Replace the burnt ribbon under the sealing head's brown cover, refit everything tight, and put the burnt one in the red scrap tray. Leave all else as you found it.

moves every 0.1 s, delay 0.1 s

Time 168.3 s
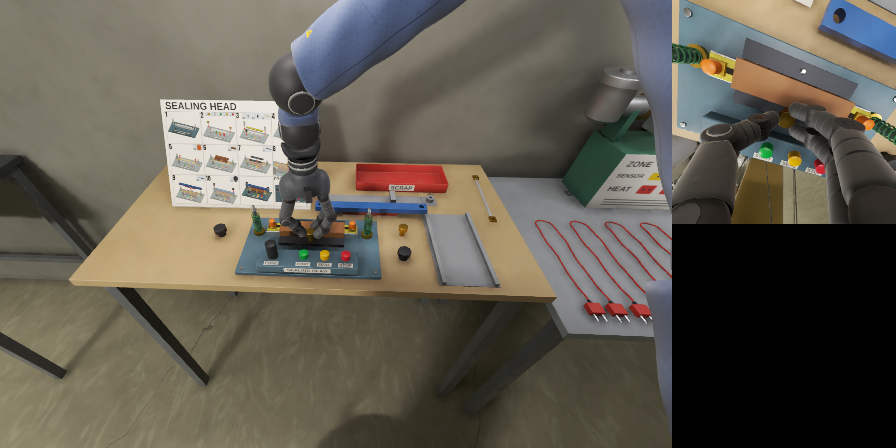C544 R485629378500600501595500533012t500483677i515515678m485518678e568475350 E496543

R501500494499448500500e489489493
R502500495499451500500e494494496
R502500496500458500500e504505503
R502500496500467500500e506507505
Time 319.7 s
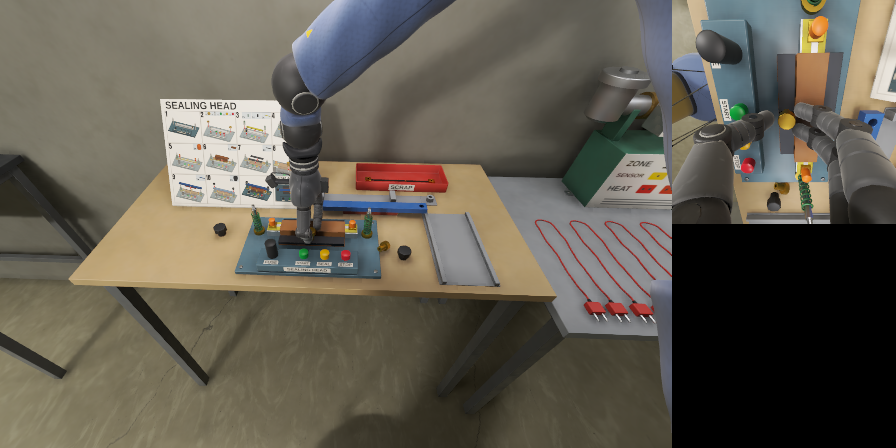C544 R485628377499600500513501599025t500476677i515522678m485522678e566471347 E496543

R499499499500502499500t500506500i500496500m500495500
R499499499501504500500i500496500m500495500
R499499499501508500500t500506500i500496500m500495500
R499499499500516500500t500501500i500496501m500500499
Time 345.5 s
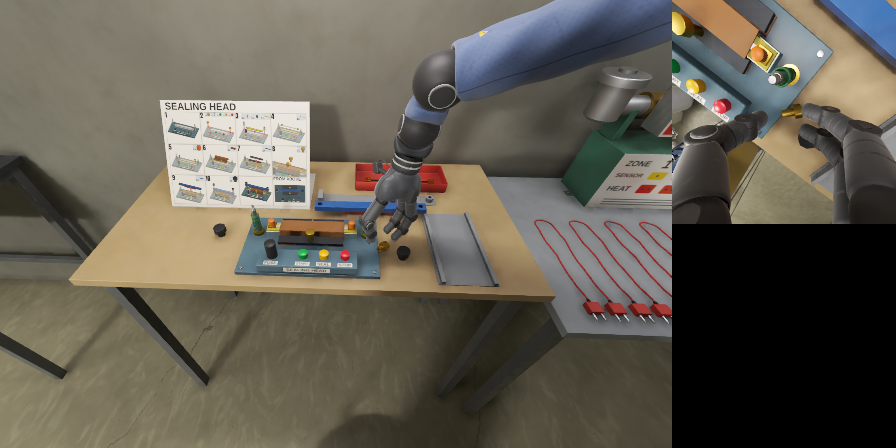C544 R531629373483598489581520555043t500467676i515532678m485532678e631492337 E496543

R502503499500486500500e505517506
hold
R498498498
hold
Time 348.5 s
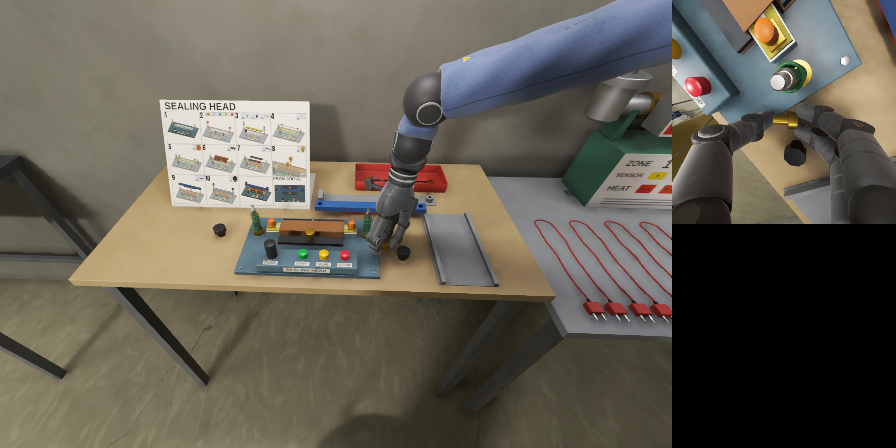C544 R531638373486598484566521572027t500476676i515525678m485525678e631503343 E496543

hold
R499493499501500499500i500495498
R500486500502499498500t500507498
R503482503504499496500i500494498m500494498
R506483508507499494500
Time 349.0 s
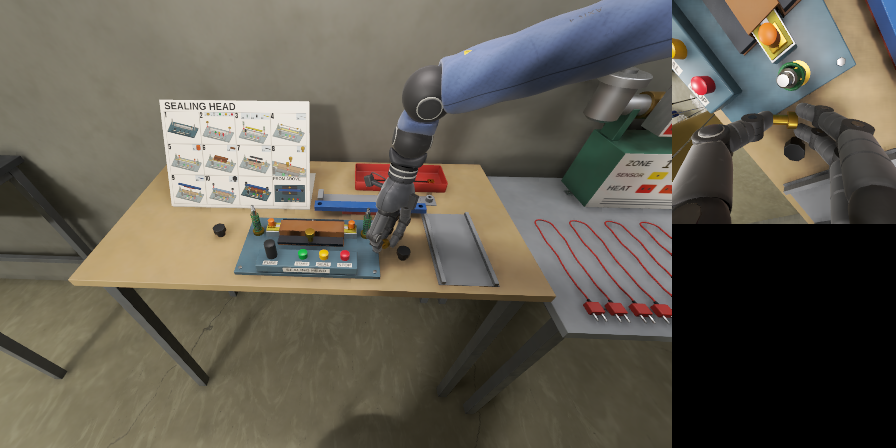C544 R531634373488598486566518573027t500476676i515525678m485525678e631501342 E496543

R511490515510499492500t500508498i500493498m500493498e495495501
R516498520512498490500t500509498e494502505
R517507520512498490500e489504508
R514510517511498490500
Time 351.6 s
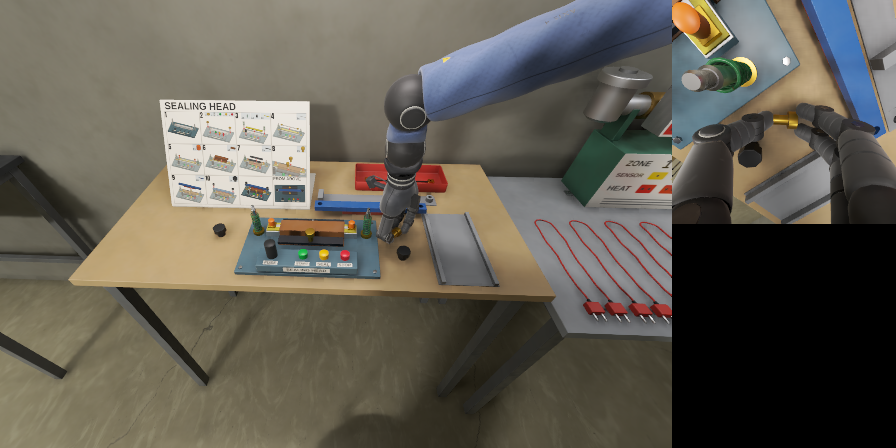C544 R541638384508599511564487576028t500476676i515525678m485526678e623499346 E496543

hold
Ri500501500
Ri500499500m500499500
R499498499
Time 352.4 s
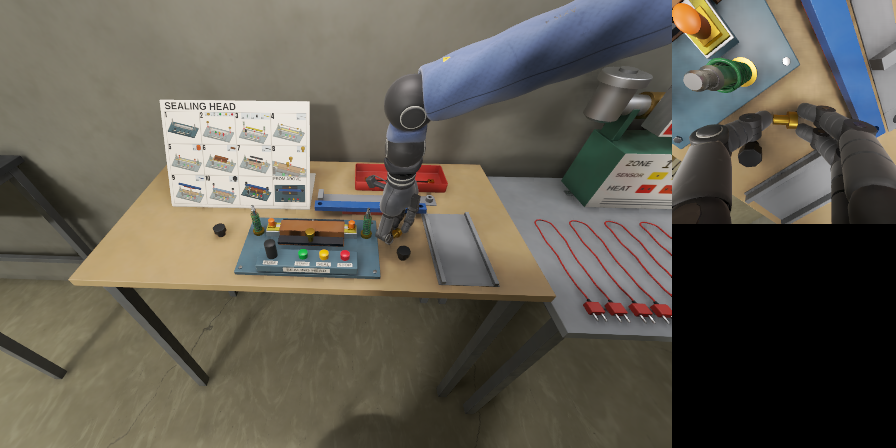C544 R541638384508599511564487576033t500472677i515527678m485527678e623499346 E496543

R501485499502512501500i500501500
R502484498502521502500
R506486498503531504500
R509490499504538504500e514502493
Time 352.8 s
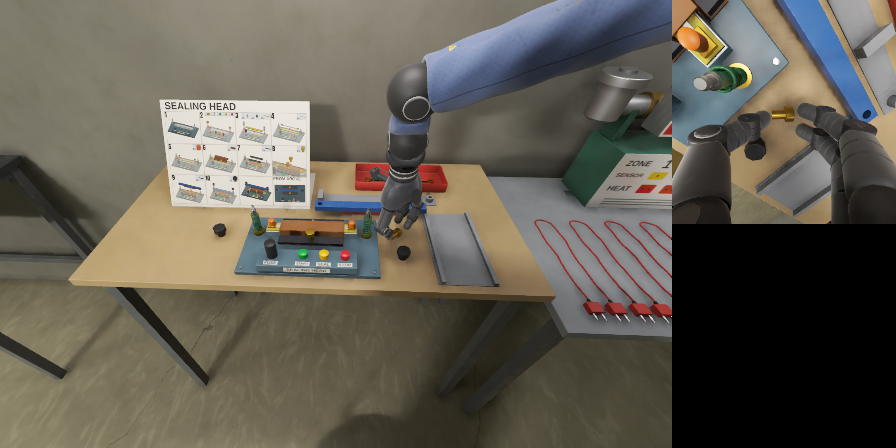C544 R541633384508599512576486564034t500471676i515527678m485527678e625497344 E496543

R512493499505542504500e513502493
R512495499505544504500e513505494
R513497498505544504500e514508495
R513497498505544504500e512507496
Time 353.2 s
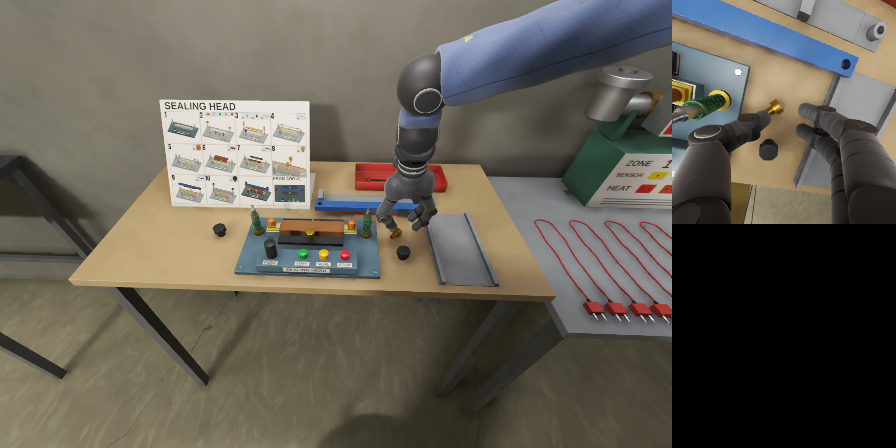C544 R546630384509599513599490510034t500471676i515528678m485527678e630498341 E496543

R513497498505544504500e510506496
R513498499505544504500e510506496
R513498499505544503500e508507498
R513497499504544503500e507506498
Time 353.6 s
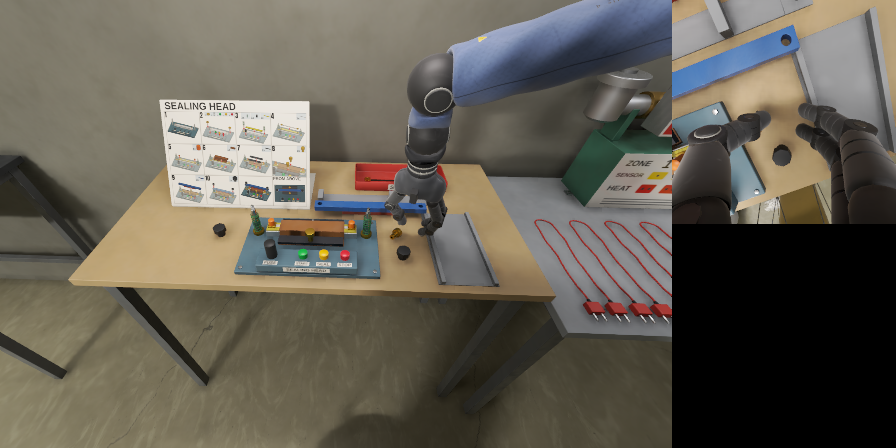C544 R552629384511598514585498448034t500471676i515528678m485527678e634500339 E496543

R513497499504544503500e508506497
R514496499504543503500e508506497
R509496499503541503500e506506499
R502495499503538503500e498499501
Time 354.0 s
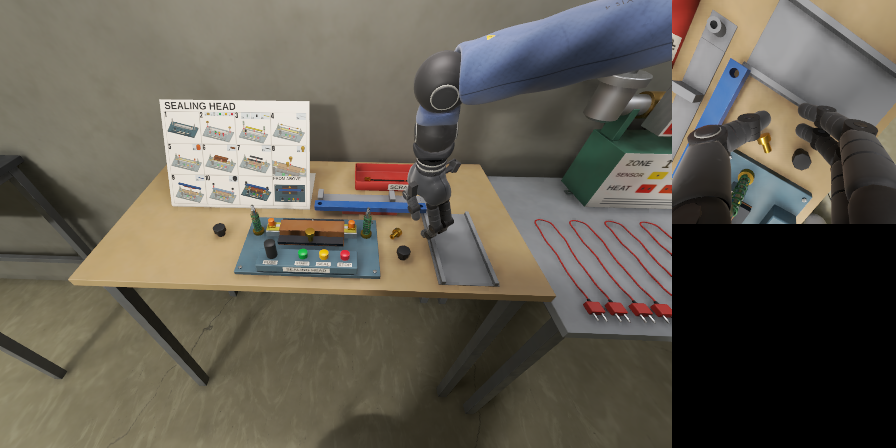C544 R558628384515598511537505407034t500471676i515528678m485527678e638502338 E496543

R494496500502538502500e487488503
R488496500503540502500e484489506
R485496500503542503500e489499507
R485497500503543504500e495507507
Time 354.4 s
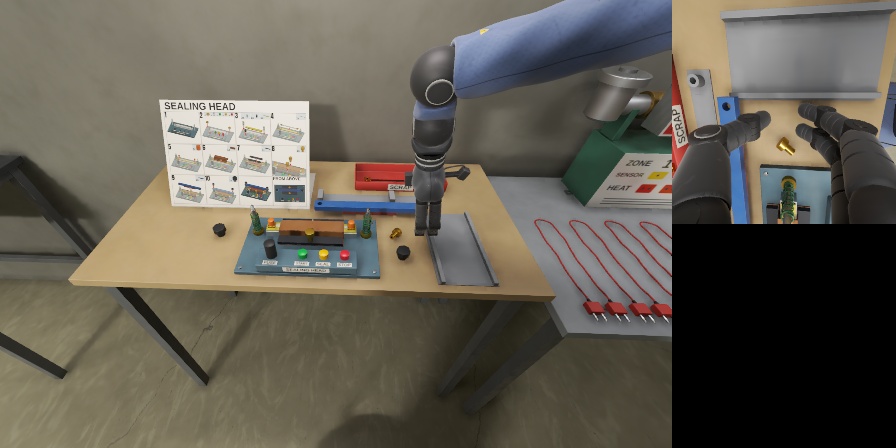C544 R557627384516599507481510402034t500471676i515528678m485527678e633498339 E496543

R486498501502544505500e499510506
R486498500502545505500e500511506
R485497501502545504500e502512505
R485498500502544504500e504513504
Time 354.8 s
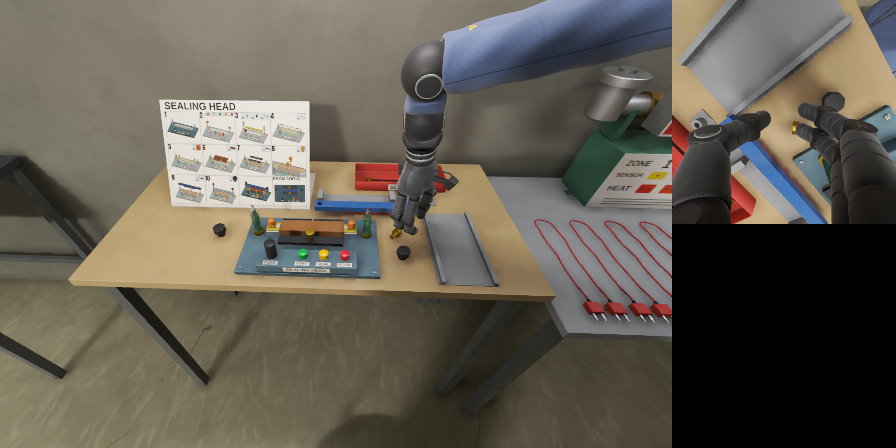C544 R551627384512599501425510434034t500471676i515528678m485527678e632501342 E496543

R485499500502543505500e507514502
R486499500503543505500e509515501
R488502499502541505500e511516500
R491504499502537505500e513516498
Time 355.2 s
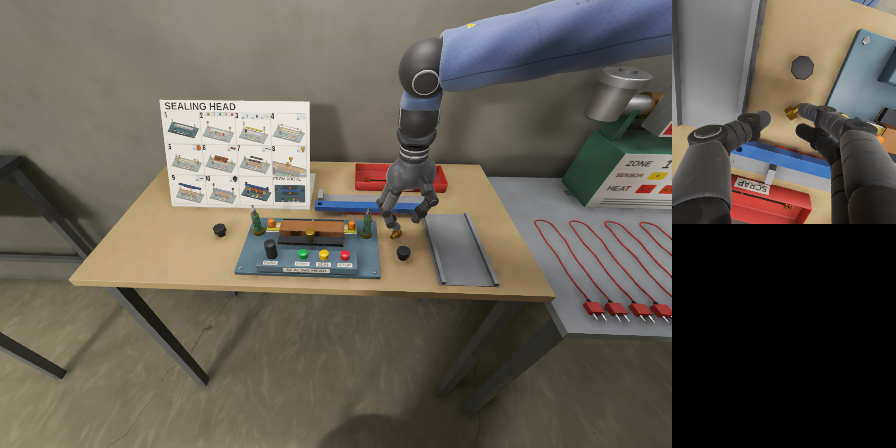C544 R545627385505600499400505492034t500471676i515528678m485527678e633506343 E496543

R494504500502525504500e510512498
R497502499501511502500
hold
hold
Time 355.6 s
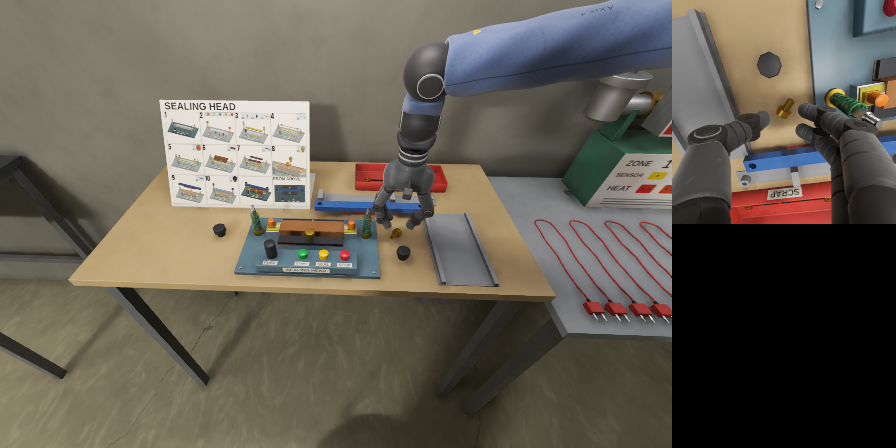C544 R543629385500600500404500529034t500471676i515528678m485527678e636510343 E496543

hold
R501500501489502508500
R503503503478504517500
R506506505472506523500
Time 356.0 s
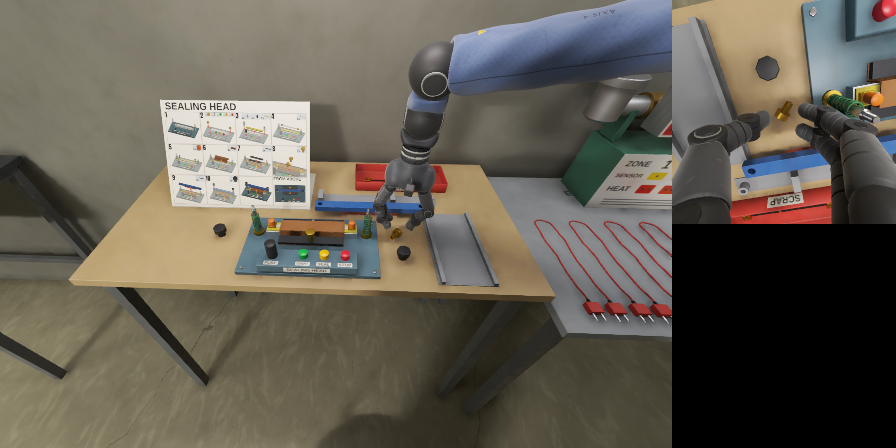C544 R543629385493599490405496531034t500471676i515528678m485527678e638511342 E496543

R505507504472506524500
R503506503473506525500e513540500
R501507502475505523500
R501508501481504518500
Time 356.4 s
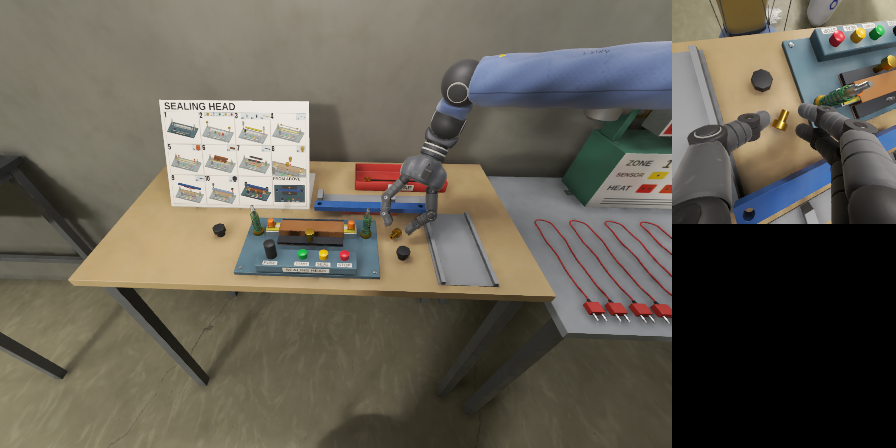C544 R543631386459580456412479544034t500471676i515528678m485527678e646527340 E496543

R500510499489503511500
R500511498495502506500
R499510498
R499506499499500501500
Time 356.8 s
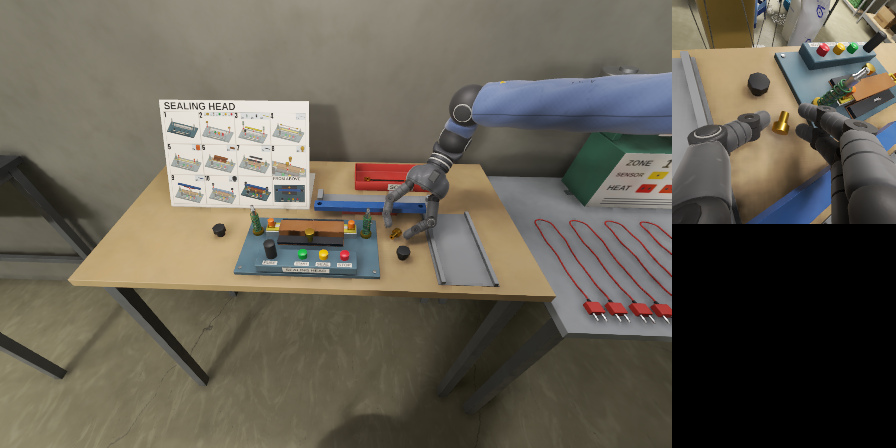C544 R544636386447566447418474550034t500471676i515528678m485527678e648538341 E496543

hold
hold
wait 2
R499500499
R499501499
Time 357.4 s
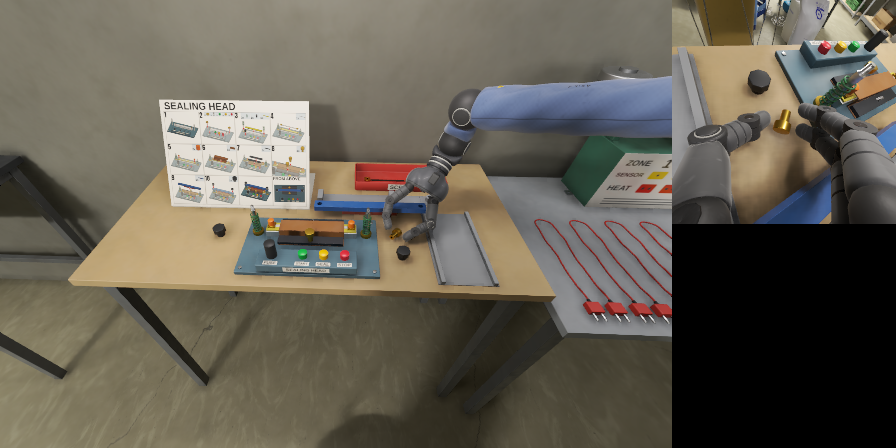C544 R544637386446565447418473550034t500471676i515528678m485527678e648539341 E496543

R499502499
R499503499
R499498499
hold
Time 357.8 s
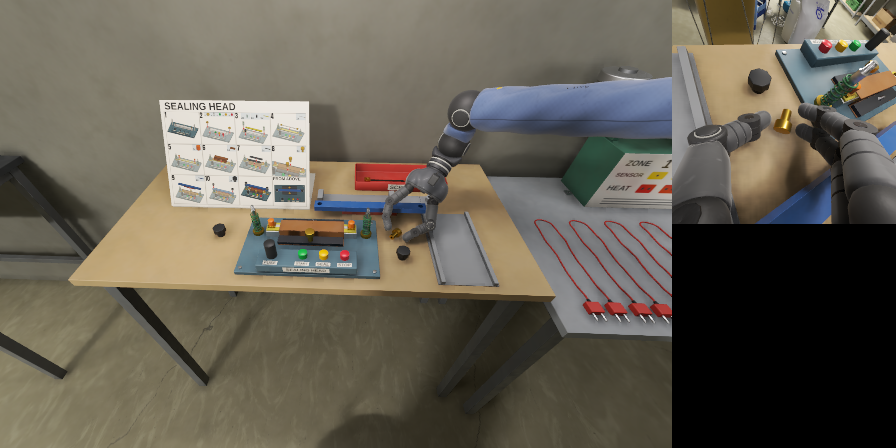C544 R544638386447565446418474550033t500472676i515528678m485527678e648539342 E496543

hold
hold
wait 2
Rt500504500i500496500m500495500
hold
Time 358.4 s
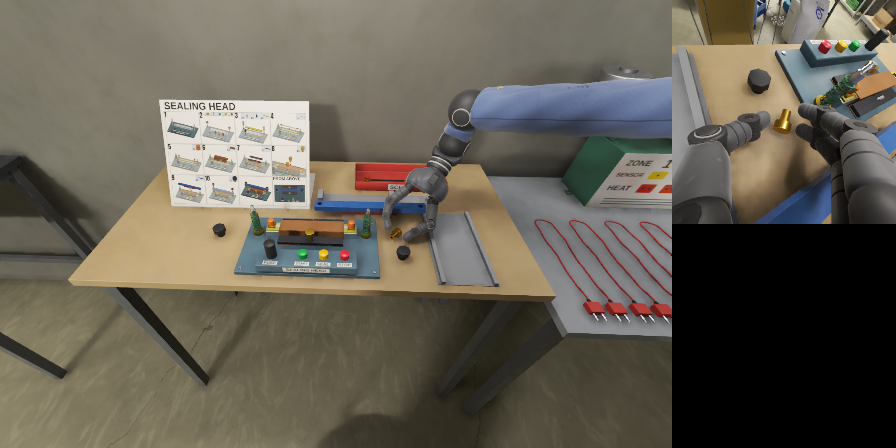C544 R544637386446565447418473550034t500471676i515528678m485527678e648539342 E496543

Rt500504500i500496500m500495500
Rt500504500i500496500m500495500
Rt500504500i500496500m500495500
Rt500504500i500496500m500495500
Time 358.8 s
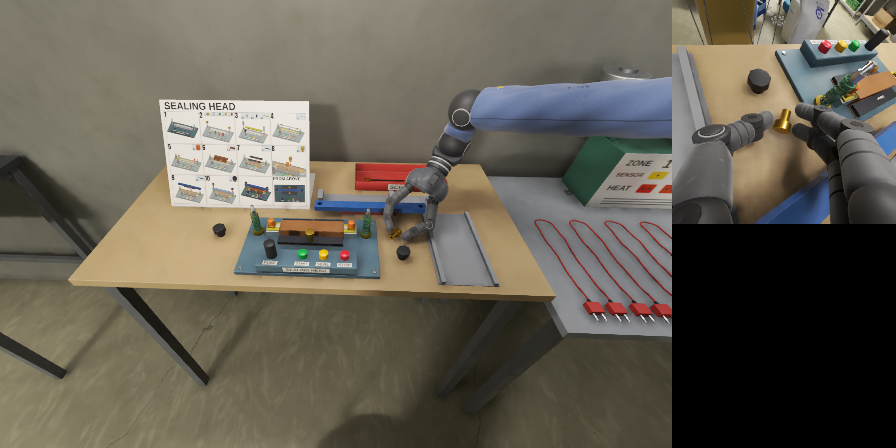C544 R544637386446565447418473550024t500476676i515523678m485522678e648539342 E496543

Rt500504500i500496500m500499500
Rt500499500i500496500
Ri500496500
Ri500496500
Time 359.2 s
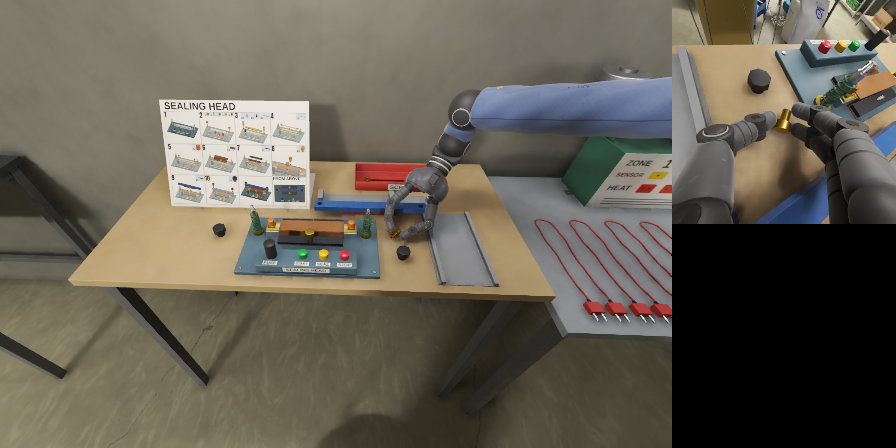C544 R544637386446565447418473550018t500479677i515518678m485520679e648539342 E496543

Ri500496500
Ri500496500
Ri500495500
Ri500495500
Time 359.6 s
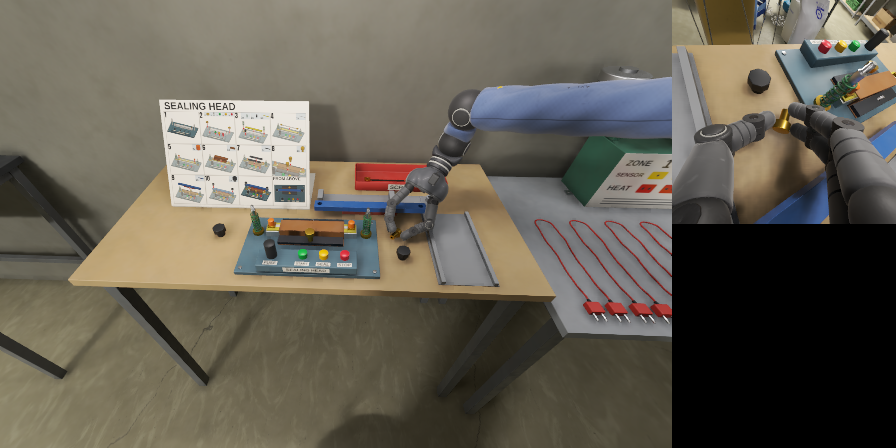C544 R544637386446565447418473550017t500477676i515514678m485520678e648539342 E496543

Ri500495500
Ri500500499
Rt500506498i500497498m500495498
Rt500511496i500494497m500491497
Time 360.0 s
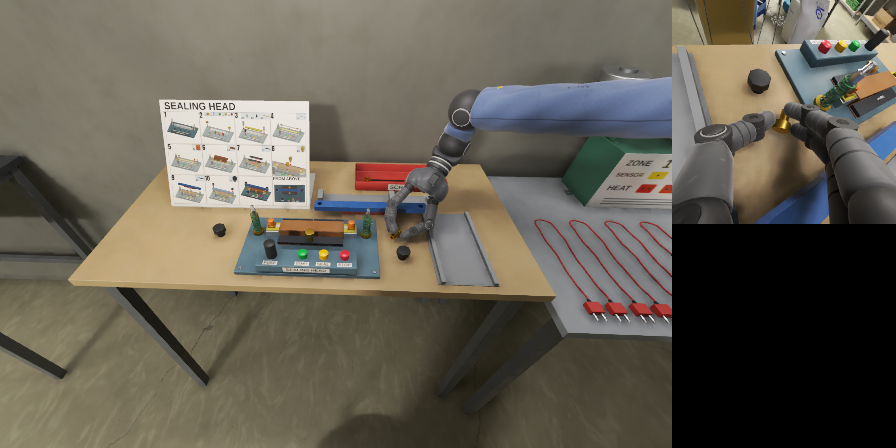C544 R544637386446565447418473550015t500477676i515509678m485520678e648539342 E496543

Rt500512496i500492497m500490497
Rm500489497
Rm500488496
Rt500509497i500498499m500486495
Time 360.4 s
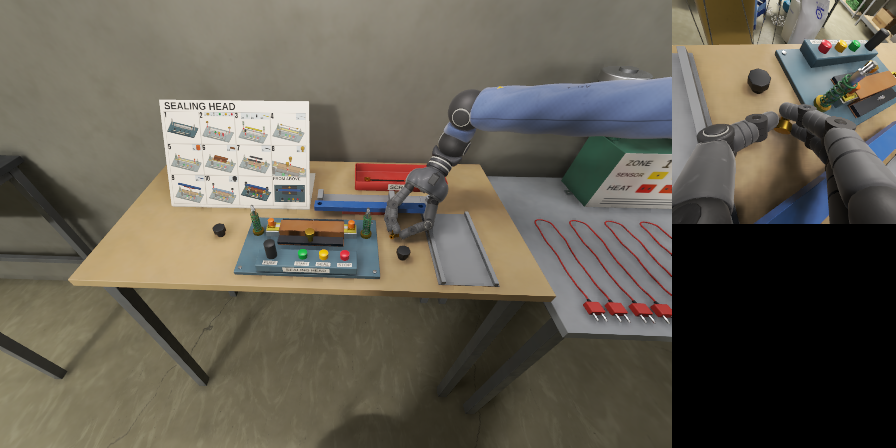C544 R544637386446565447418473550007t500482675i515502675m485520678e648539342 E496543

Rm500485495
Ri500498500
Rt500509497
Rt500510496m500484494
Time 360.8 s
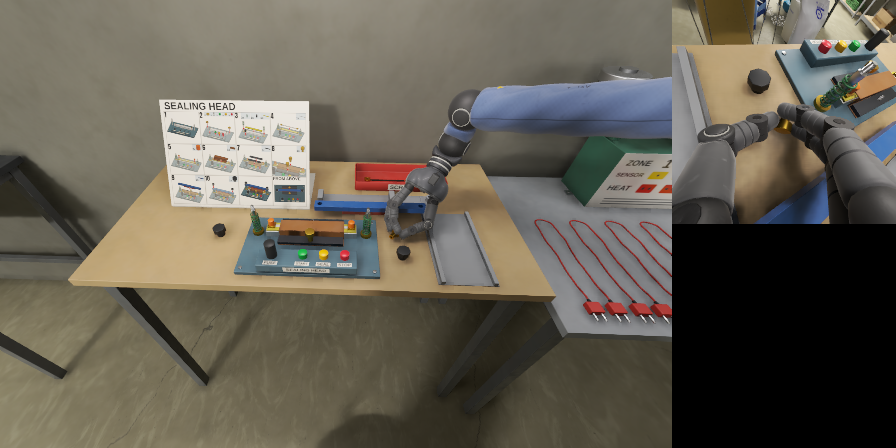C544 R544637386446565447418473550006t500482675i515500674m485520679e648539342 E496543

Rt500511496i500498499
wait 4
R499492499
R499484499501499499500
R499474498503498498500
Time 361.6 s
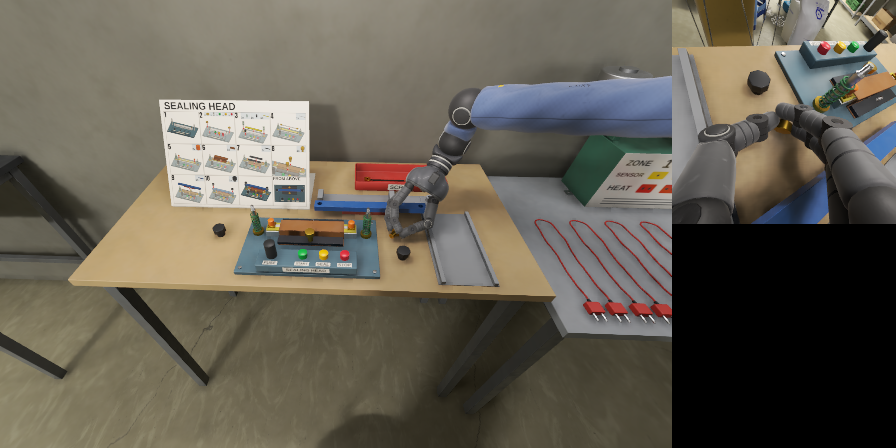C544 R544636386446565447418473550004t500482675i515498673m485520679e648539341 E496543

R497467498504496498500
R494464498506495497500
R490465498507494496500e489470502
R485467496508493496500
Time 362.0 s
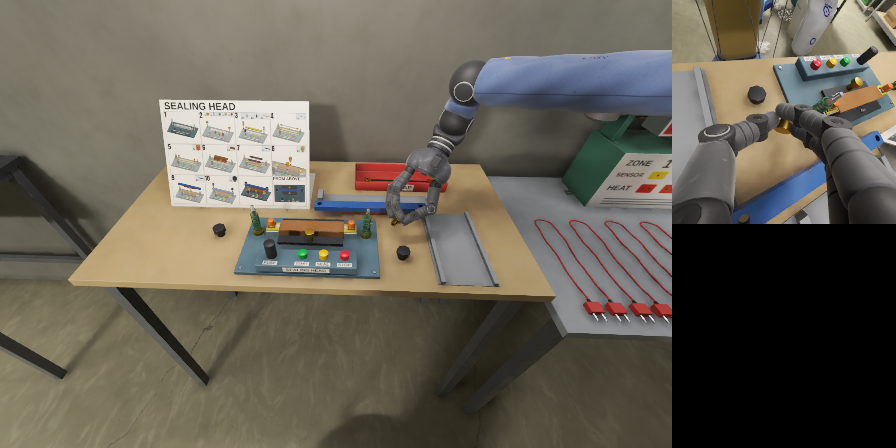C544 R542623386452571449414473544004t500482675i515498673m485520679e648531340 E496543

R482470495508493496500
R487481497505495497500
hold
hold
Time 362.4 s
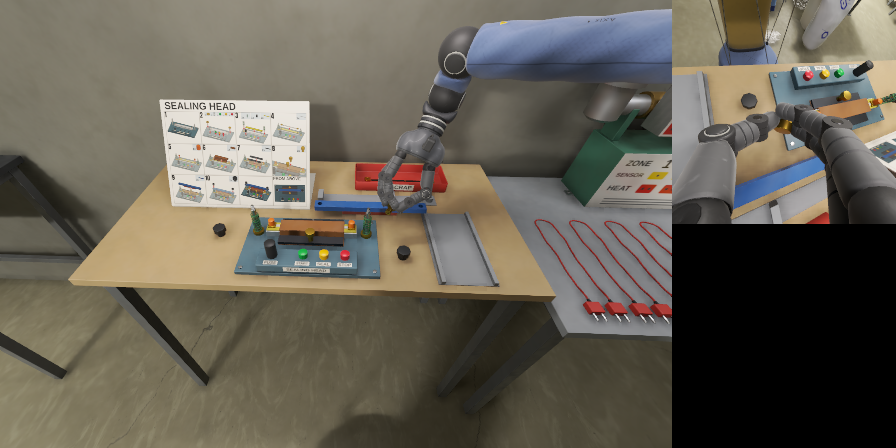C544 R537613385460578452410474534004t500482675i515498673m485520679e643521341 E496543

hold
R488490496504498498500
R476482494508495497500t500510496m500483493
R468480492510493496500e481479507
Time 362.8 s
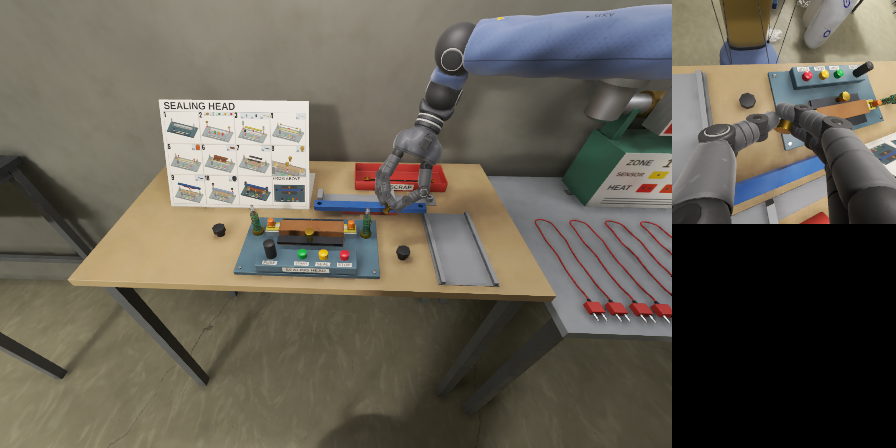C544 R534612384462580454409474531004t500482675i515498673m485520679e642519341 E496543

R466484492510493496500e478481509
R466488493510494496500e478483509
R466491493510494496500
R466493492510494496500
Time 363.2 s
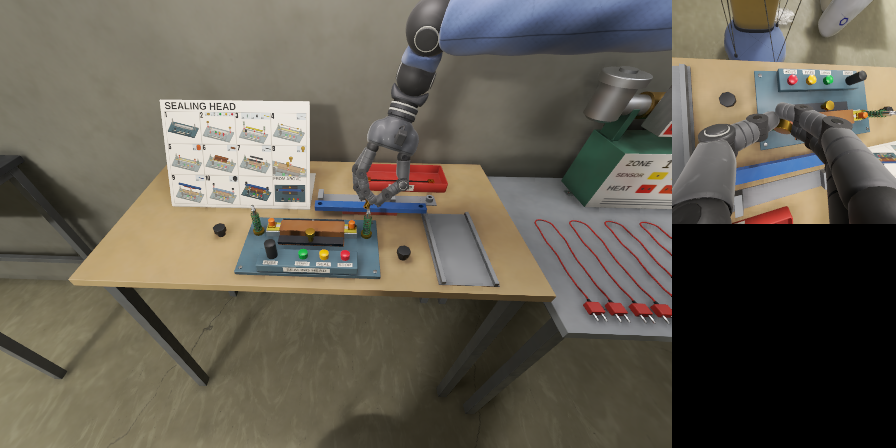C544 R521606382471588462405476518004t500482675i515498673m485519678e634511345 E496543

R467495492509495497500
R478497494506497498500
hold
hold
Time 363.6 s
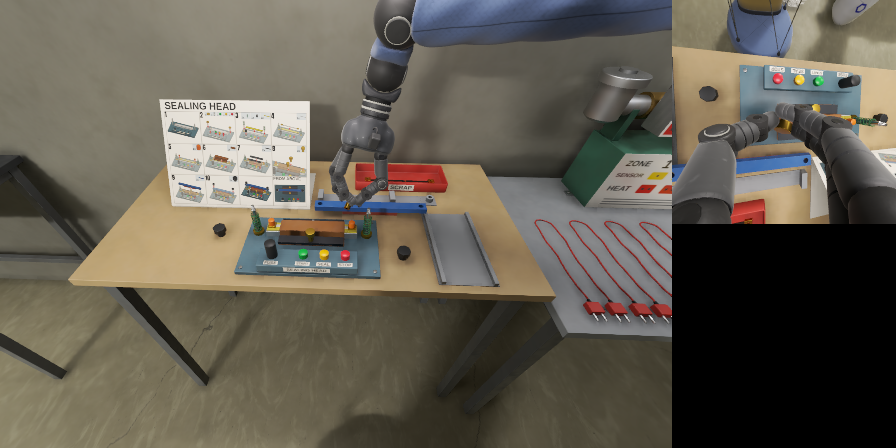C544 R511605380477593470403479510004t500482675i515498673m485519678e625506349 E496543

hold
R485498496504498499500e488494504
R470498493508496497500e475488508
R462499491510494496500e468487511
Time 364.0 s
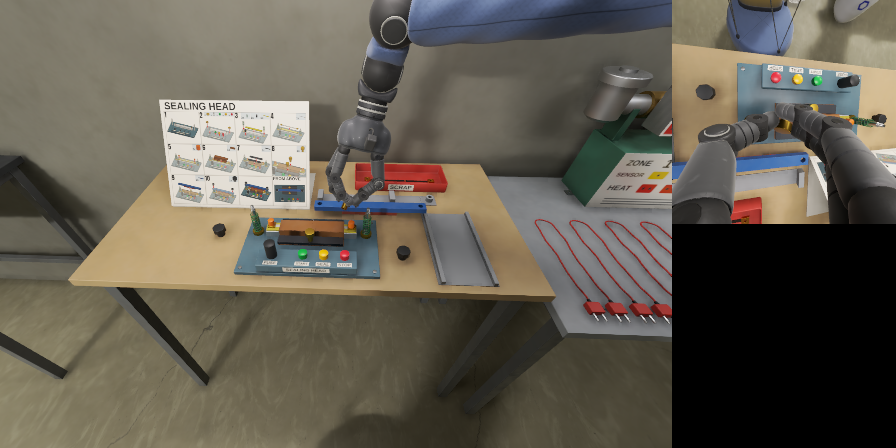C544 R507605379478594473402480507004t500482675i515498673m485519678e622505349 E496543

R464500491510494496500e469488510
R466501492511495497500e468489509
R466502492511495497500e467490509
R465502491511495497500e465490509
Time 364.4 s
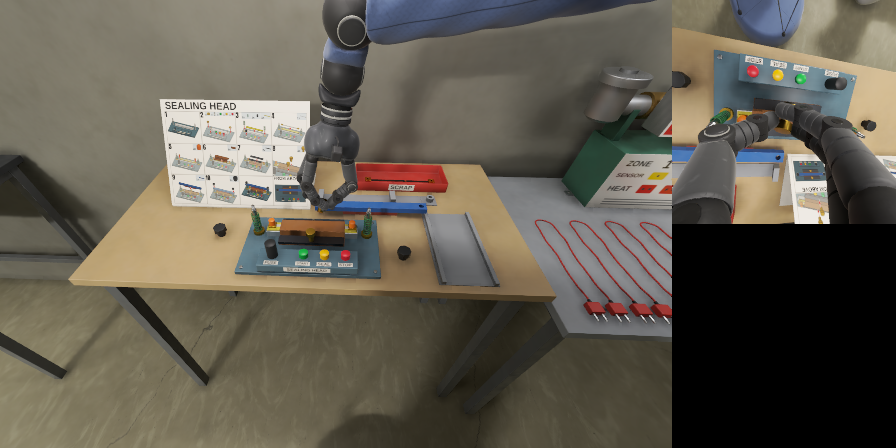C544 R493606377486598486401485497004t500482675i515498673m485519678e609499353 E496543

R467502492510496498500e466490507
R479501494507497499500e479495504
R492499497
hold
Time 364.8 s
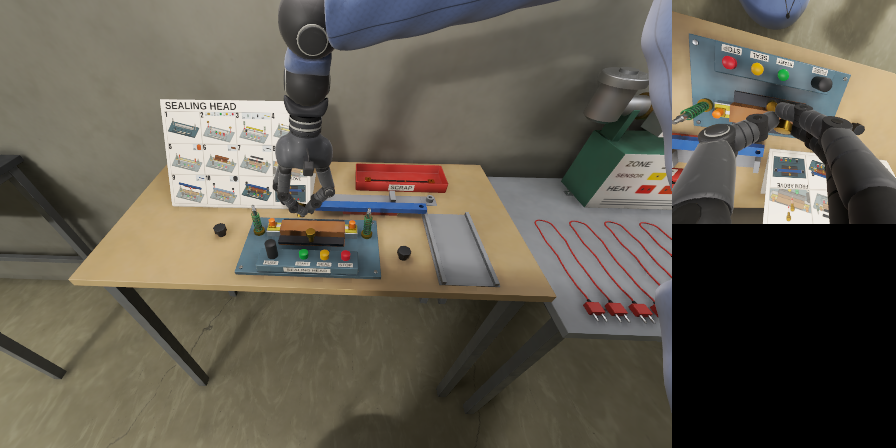C544 R483607375490599497401489490004t500482675i515498673m485519678e596495356 E496543

Rt500509497m500482493
R497499499
R484500496504499498500
R472501493509497497500
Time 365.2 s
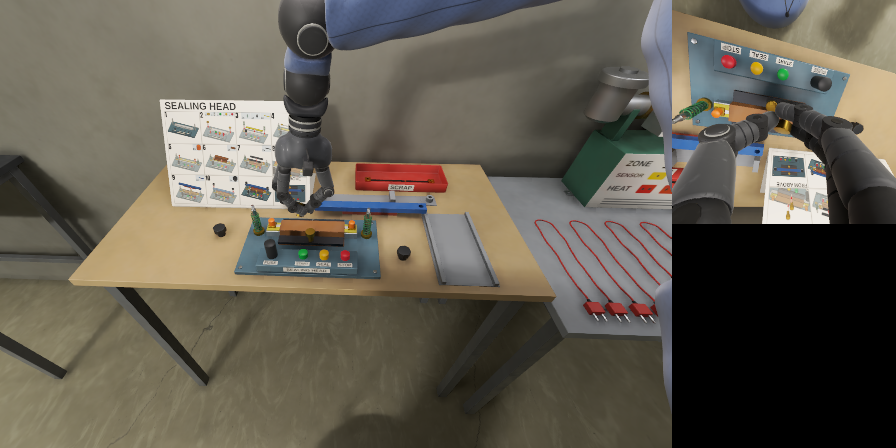C544 R482607375489599498401489490005t500482676i515498673m485519678e595495356 E496543

R464502491511495497500
R464502491511495497500e455488502
R466503491511496497500
R467503491512496497500
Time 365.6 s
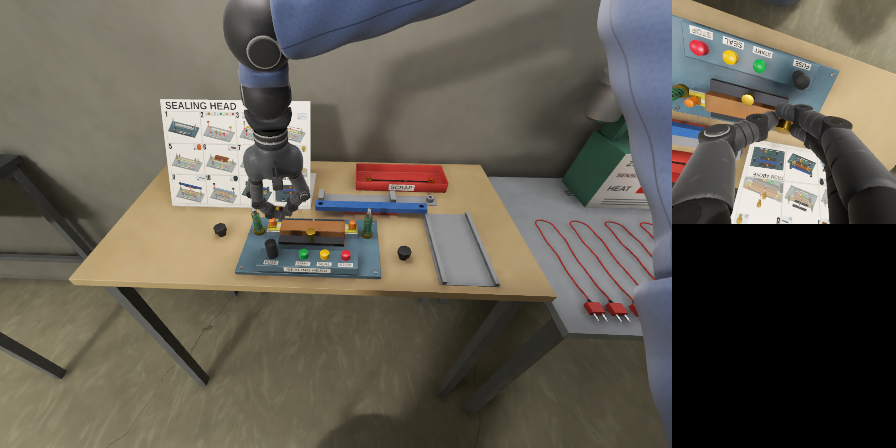C544 R468608372493599512402496482005t500481676i515498673m485519678e579490358 E496543

R466502492512496498500
R467502492511497498500
R479501494507498499500
R492500497
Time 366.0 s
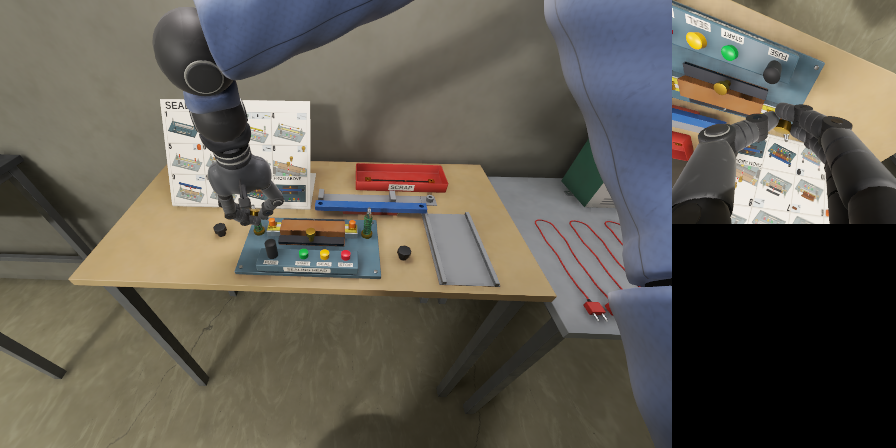C544 R455610370496596527403502477005t500481676i515498673m485519678e559486357 E496543

Re500498499
hold
hold
R484500496505498499500
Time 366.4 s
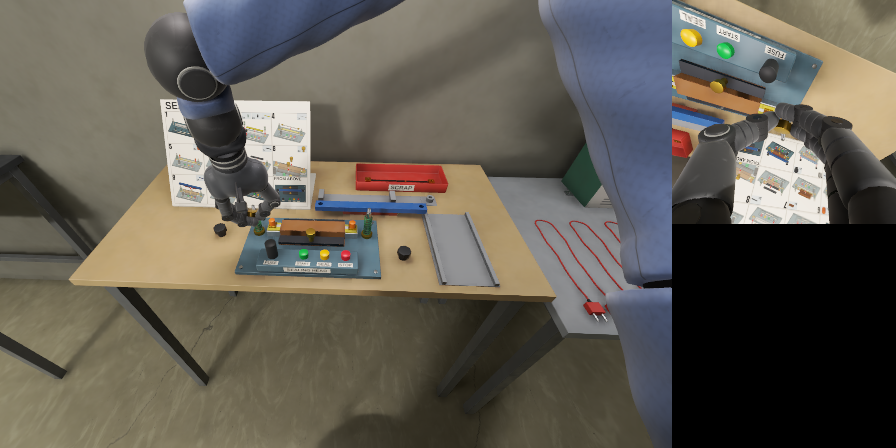C544 R455610370496596528403502477005t500481676i515498673m485519678e556485357 E496543

R471502493509497498500
R463503490512497497500
R464503491512497497500
R465503491512497498500e444489482
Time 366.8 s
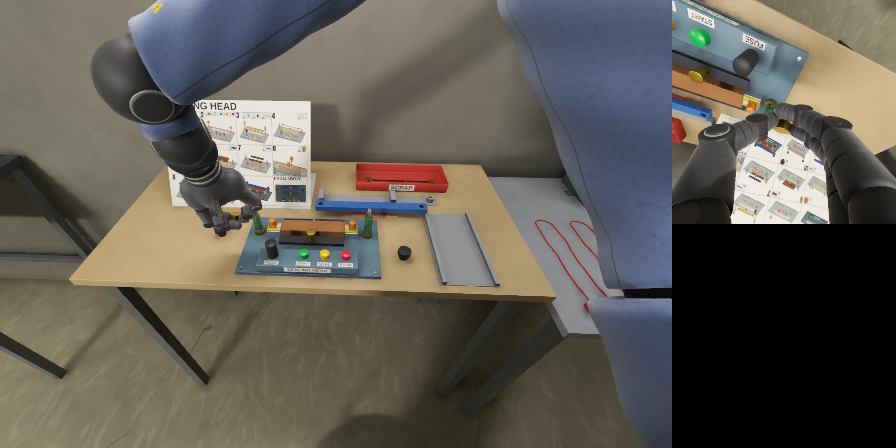C544 R443611368497592540404509474005t500481676i515498673m485519678e542484355 E496543

R467505492512497499500e440480471
R469509492512497499500e440486471
R472514492511497499500e446501479
R482516495509498499500
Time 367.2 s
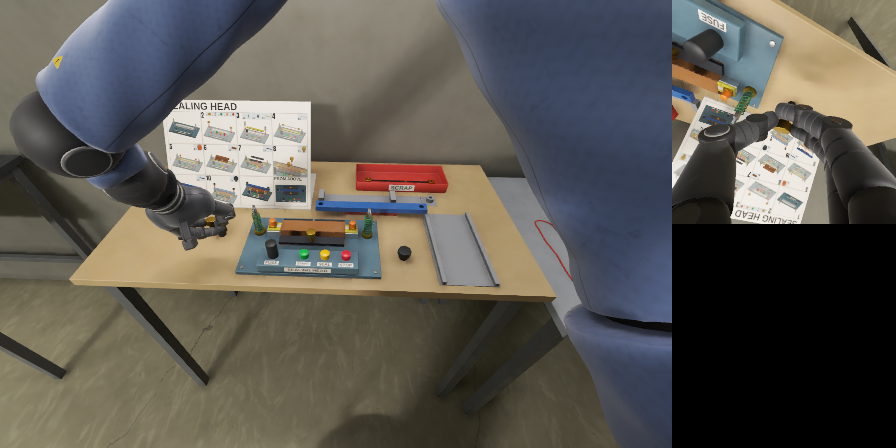C544 R430615366498584554405516472005t500481676i515498673m485519678e517478345 E496543

R492514497507499499500
R498508498504499500500
hold
hold
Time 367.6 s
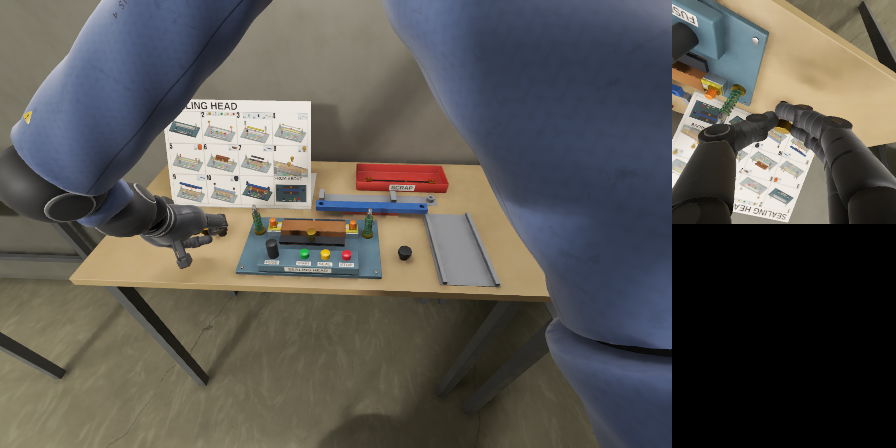C544 R427619365498579561406519472005t500481676i515498673m485519678e504481341 E496543

hold
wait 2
R501499499
hold
hold
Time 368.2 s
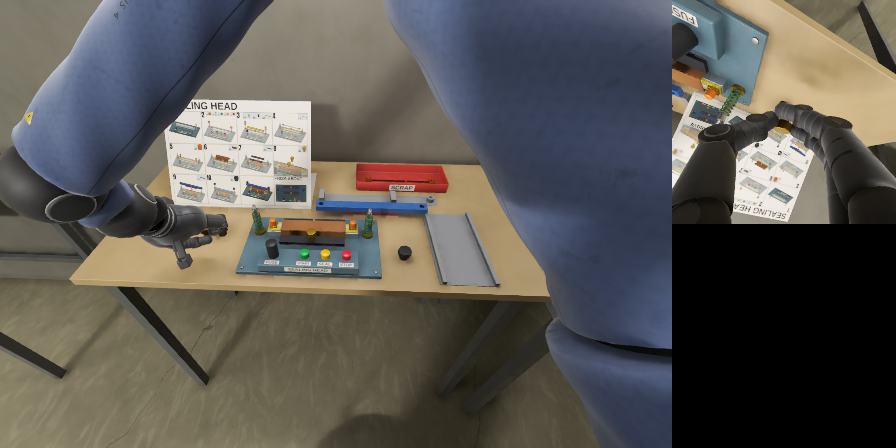C544 R427619365497579561406519472005t500481676i515498673m485519678e505481341 E496543

hold
R500505499
R500511499
R500518499
